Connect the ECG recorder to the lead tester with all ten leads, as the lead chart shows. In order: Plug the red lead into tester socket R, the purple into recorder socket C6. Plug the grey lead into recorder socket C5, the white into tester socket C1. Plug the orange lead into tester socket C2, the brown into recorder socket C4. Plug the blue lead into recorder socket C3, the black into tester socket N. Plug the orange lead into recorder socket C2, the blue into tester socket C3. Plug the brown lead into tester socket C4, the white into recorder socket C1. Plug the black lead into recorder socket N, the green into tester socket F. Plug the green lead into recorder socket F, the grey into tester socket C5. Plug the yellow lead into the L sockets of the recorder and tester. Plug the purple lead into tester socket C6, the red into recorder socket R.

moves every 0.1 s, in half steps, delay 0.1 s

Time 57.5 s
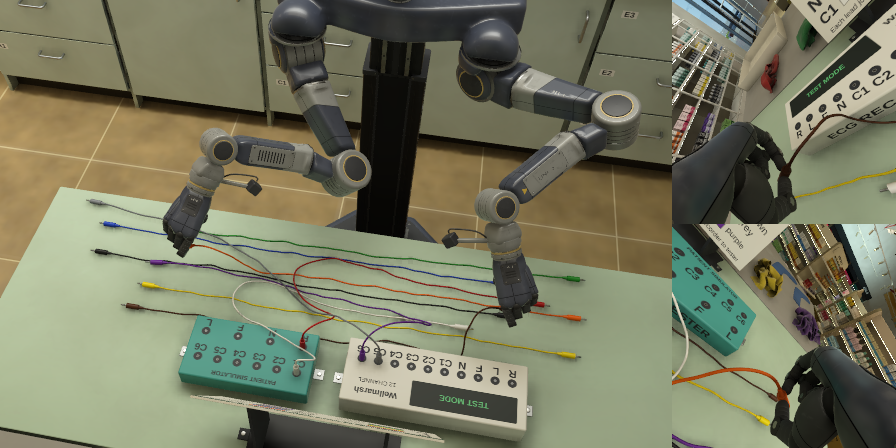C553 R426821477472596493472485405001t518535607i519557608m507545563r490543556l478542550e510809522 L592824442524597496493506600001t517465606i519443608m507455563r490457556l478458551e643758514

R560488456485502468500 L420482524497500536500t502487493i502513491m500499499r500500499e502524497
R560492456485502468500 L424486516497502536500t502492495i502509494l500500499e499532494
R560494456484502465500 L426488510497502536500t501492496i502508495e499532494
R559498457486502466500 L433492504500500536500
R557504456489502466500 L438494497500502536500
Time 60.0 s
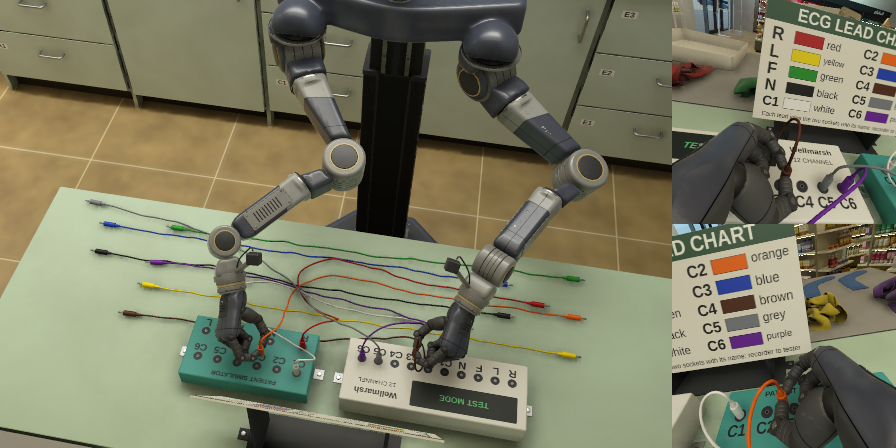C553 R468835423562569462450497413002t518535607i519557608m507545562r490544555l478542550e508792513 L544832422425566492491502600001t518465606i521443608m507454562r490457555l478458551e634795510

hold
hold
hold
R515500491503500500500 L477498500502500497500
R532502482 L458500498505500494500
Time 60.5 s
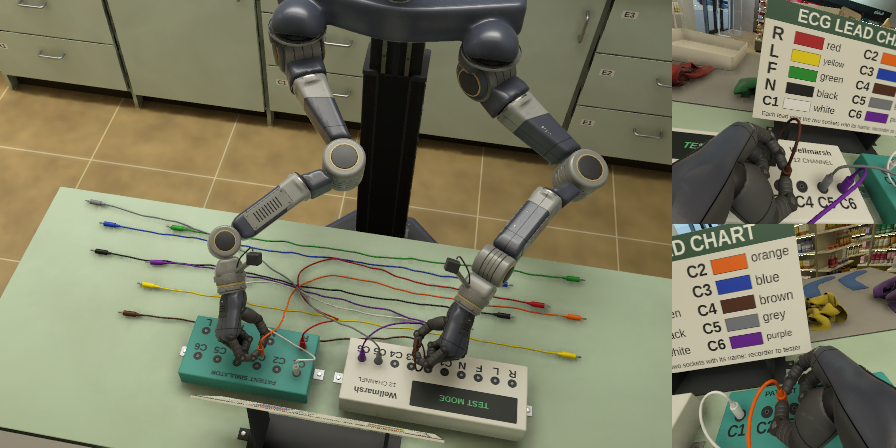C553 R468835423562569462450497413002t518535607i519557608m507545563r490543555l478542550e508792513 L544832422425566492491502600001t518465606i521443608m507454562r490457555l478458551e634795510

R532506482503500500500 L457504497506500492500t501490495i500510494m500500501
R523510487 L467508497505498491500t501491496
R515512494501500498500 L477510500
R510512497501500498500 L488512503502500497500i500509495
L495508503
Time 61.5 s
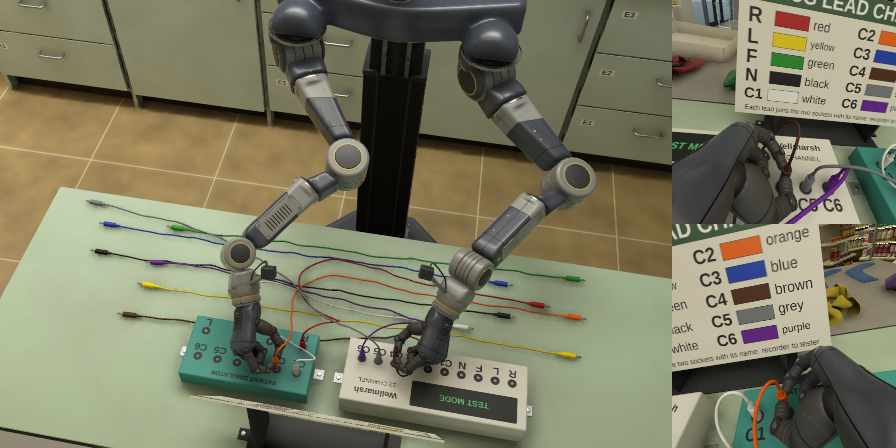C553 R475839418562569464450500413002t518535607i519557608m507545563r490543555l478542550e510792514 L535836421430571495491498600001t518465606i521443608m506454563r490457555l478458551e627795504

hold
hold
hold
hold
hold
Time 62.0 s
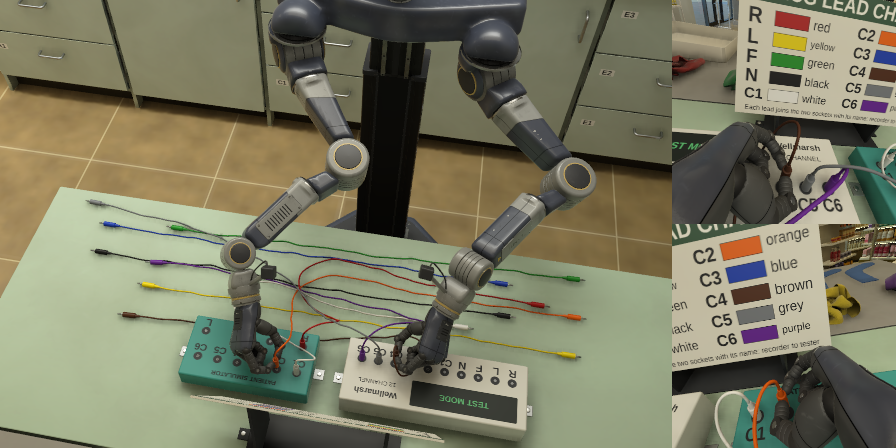C553 R475839418562569464450500413002t518535607i519557608m507545563r490543555l478542550e510792514 L535836421430571495491498600001t518465606i521443608m506454563r490457555l478458551e627795504

hold
hold
hold
hold
L498500503
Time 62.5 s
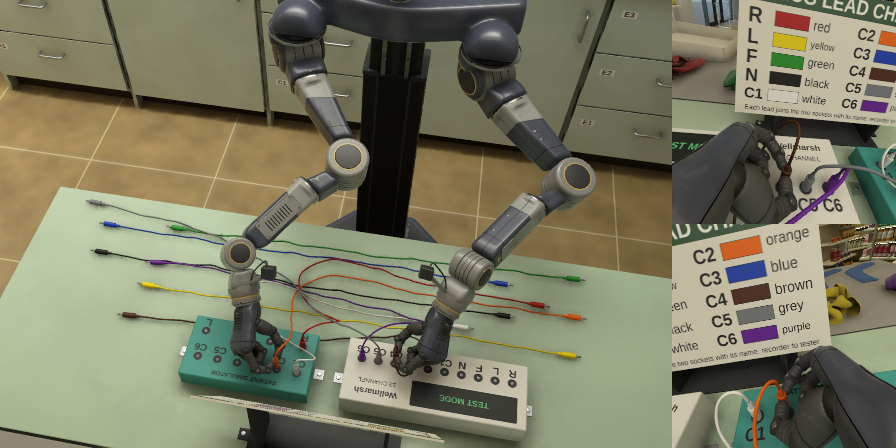C553 R475839418562569464450500413002t518535607i519557608m507545563r490543555l478542550e510792514 L535836421430571495491498600001t518465606i521443608m506454563r490457555l478458551e627795504

R499500502 L498502503
R499502502 L499504504
R499504502 L500504503
R500506503 L500504503
R499506504 L498506503
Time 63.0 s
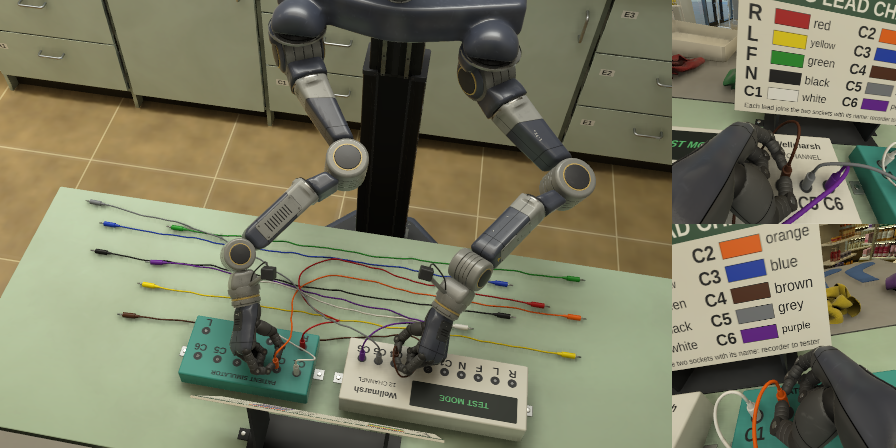C553 R475840418562569464450500413002t518535607i519557608m507545563r490543555l478542550e510793514 L535837421430571495491498600001t518465606i521443608m506454563r490457555l478458551e626795504

R499508504 L498508503e497496495
R499510502 L499508502e497496495
R499512502t501510495i501491495 L499510502
R499514502t501512493i502489493 L498514503t501488494i500511493
R499516502t501514492i502487492 L498516503501500498500t501486493i500513492
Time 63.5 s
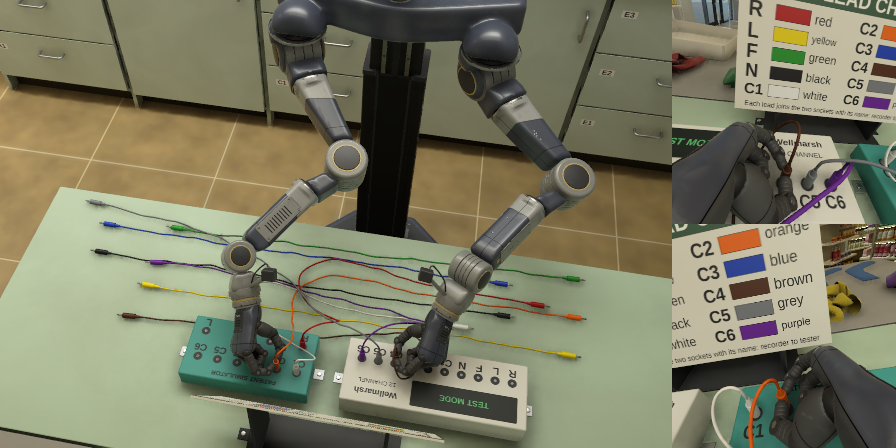C553 R475841418562569464450499413002t519535606i519557608m507545563r490543555l478542550e509794514 L535838421430571495491498600001t518465606i521443608m506454563r490457555l478458551e626795504

R499514502t501516491i500486490 L498516503t502484491i502515490
Rt501518490i498485490 L498512503t502483490i502517489
Rt502520488i503482488 Lt502481489i501518488
Lt502480487i503519487
Ri504483489
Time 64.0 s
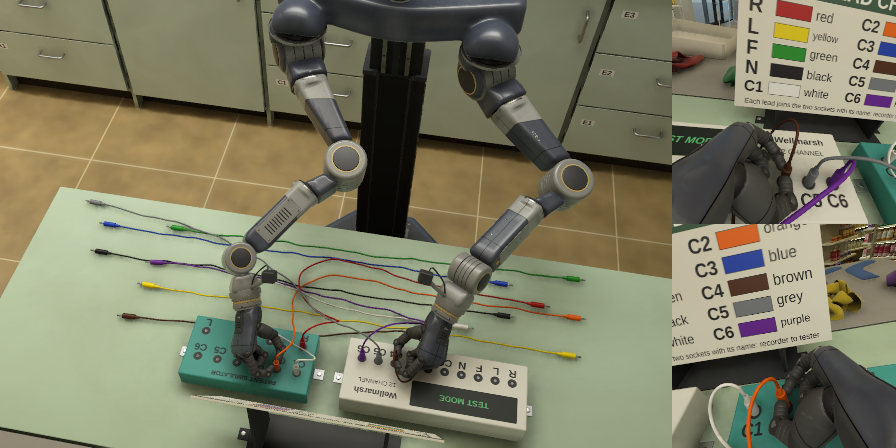C553 R475843418562569464450499413002t519535606i519557607m507545563r490543555l478542550e509795514 L535840421430571495491498600001t518465606i519443608m506454563r490457555l478458551e626796504

hold
hold
hold
hold
R499504502t500512494i502490495 L498504503t502481488i503518488m500501501r500500501l500500501
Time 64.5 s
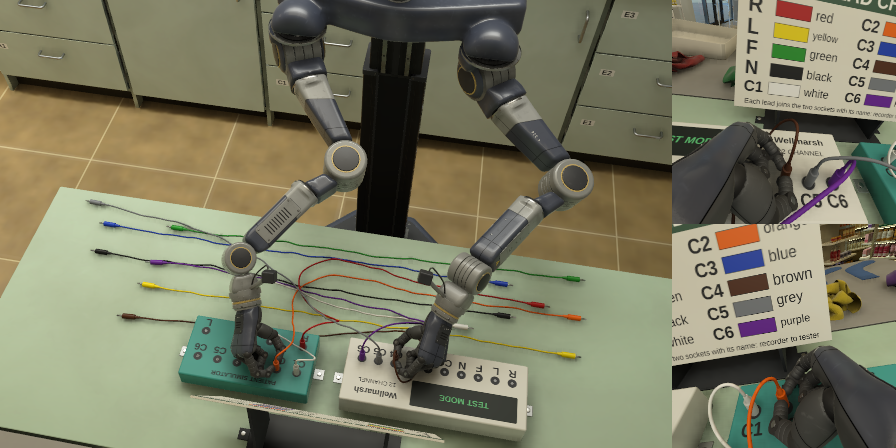C553 R475843418562569464450499413002t520535606i519557607m507545563r490543555l478542550e509795514 L535840421430571495491498600001t518465606i519443608m506454563r490457555l478458551e626796504

R499502502t500501500i500499500 L499500502t501489494i502510494m500502504r500501504l501502502
R499500502t500499500i500501500 Lt500499499i500500498m500502507r500502508l501503505
R500500503500500503500t500497500i500503500e500492497 L498498503501500498500t499504501i499495500m500500506r500502506l501502507
R500496503507500513500t500496500i500503500 L498496503501500486500i498494500m500500506l500501506
R502492501515500527500 L496494502502500471500t499504501m500500505r500500502
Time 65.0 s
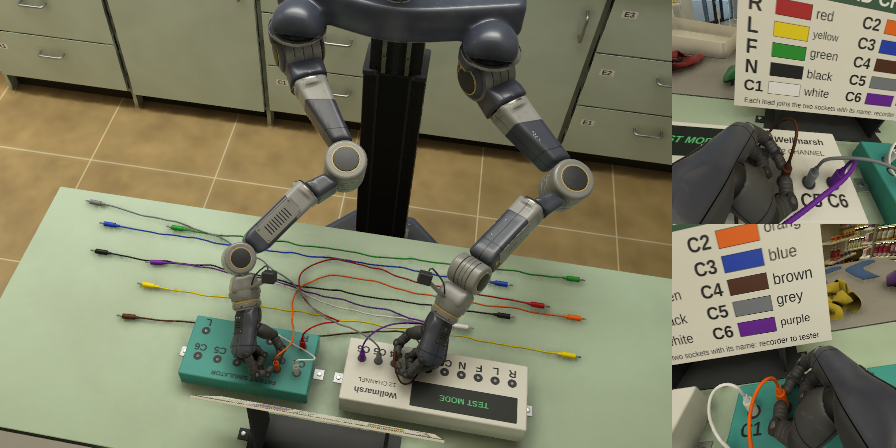C553 R475843418562570464450499413004t520533606i519558607m507545563r490543555l478542550e509794514 L535840421431572496491497600001t518465606i519441607m507457569r490459562l479461556e626796503

R502490501518500532500t499500500i499502500m500499503r500499502l500499501 L495492503503500467500t500501499i499499500r500500502
R502492501518500532500m500499506r500498506l501498505 L496492505504500465500t500500499r500500502l500500501
R502492501518500532500t498501500i499502500m500500506r500499504l500498504 L498494503503500464500r500500502e465452467
R502494501518500532500i500501500m500500506r500497504l501498505 L496494502503500464500
R503494500518500532500m500499505r500499505l500500503 L496494502503500464500
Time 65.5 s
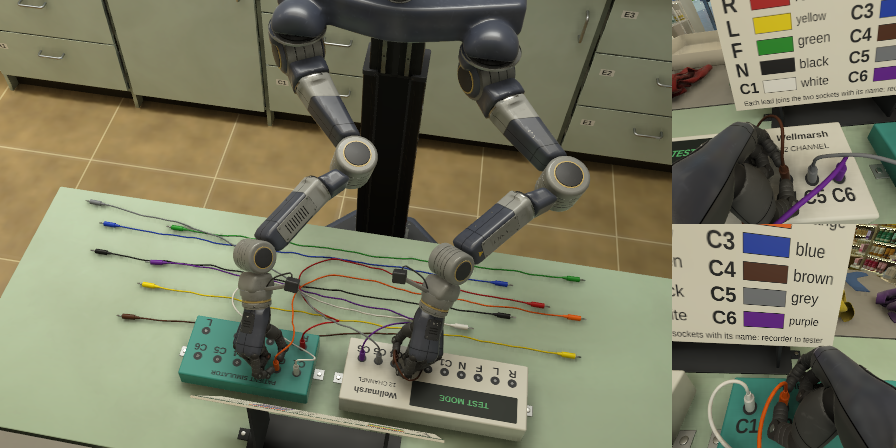C553 R475842419540589477450500413006t519532606i518561607m507544568r490541560l478540554e514792515 L535839421455589498490497599006t517468606i518437608m507457574r490459565l478461560e619785496

R503494500516500531500m500500502l500500503 L496494502503500467500
R499494502511500519500m500500502r500501503l500500502 L496494502500500480500
Rm500500502r500500502
Rl501500501
Rl501500501
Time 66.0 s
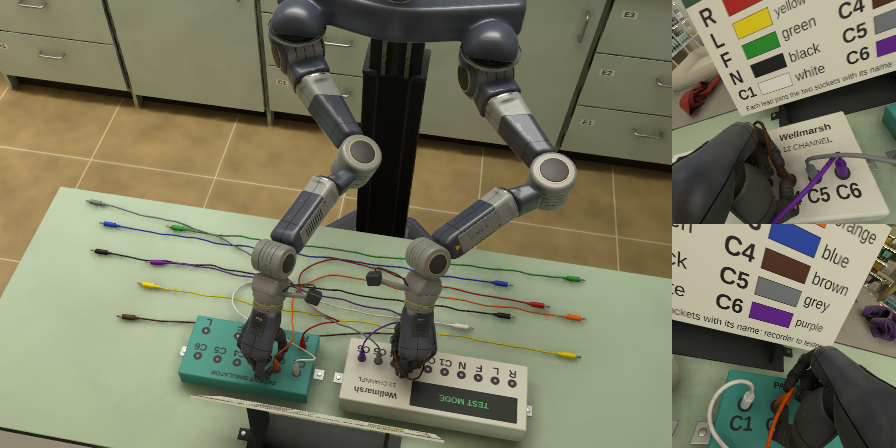C553 R474841419520597488451500413006t518532606i518562608m507544573r490540565l478540558e515792516 L535839421476597500489498599006t517468606i518437608m507457574r490459566l478461560e611778491

R500500503
hold
R500500503
R502500504
hold
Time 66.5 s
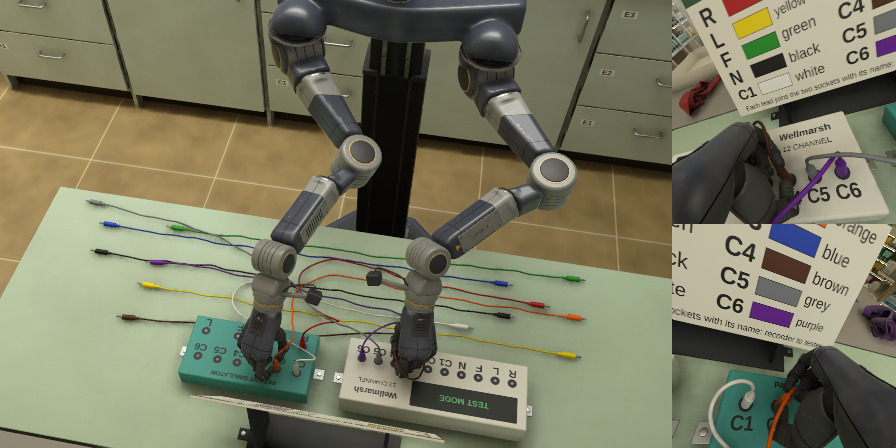C553 R475842419521597488451500413006t518532606i518562608m507544574r490540566l479539559e515793516 L535839421476597499489498599006t517468606i518437608m507457574r490459566l478461560e611778491

R500500503
hold
hold
R498500503t500505500i500495500 L502500501t500495500i500505500
R495500503 L503500500
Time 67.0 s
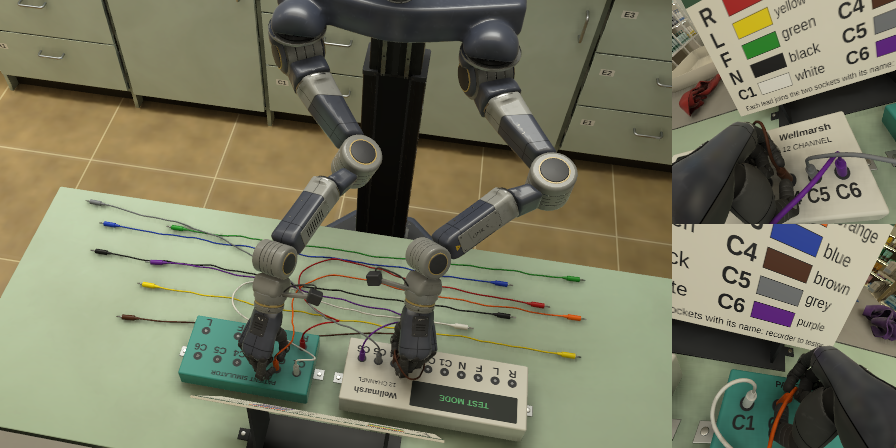C553 R475842419521597488451500413006t518532606i518562608m507544574r490540566l479540559e515793516 L535839421476597500489498599006t517468606i518437608m507457574r490459566l478461560e611779491

Ri501495500 Li501505500
Rt500498500i500499500 Lt500503500
Rt500505496i501494496m500500499r500501499l500500499 Lt501496496i501507496m500500499r500500499l501500499
Rt502513492i503487492m500500497r500500497l500500497 Lt502487492i503513491m500500497r500500497l501500497
Rt503519489i504484489 Lt503481489i504516489
